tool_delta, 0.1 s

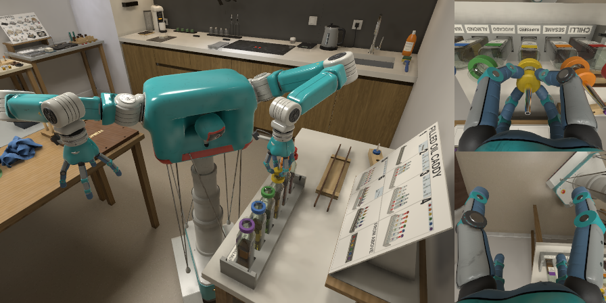R -393 487 584, 0 100 0, 95 0 32, 126, tips 0 -73 123, 72 0 123, 0 72 123, -72 0 123. L 161 555 700, 0 100 1, -27 -1 96, 27, tips 0 17 122, 20 0 122, 0 -23 122, -19 0 122. Base. Camera 1627, -1 57 82, 100 2 0

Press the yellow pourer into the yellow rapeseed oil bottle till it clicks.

R500500500t500500500i500500500m500500500r500500500 L500500503500500500501t500501500i501500500m500499500r499500500 B500500500
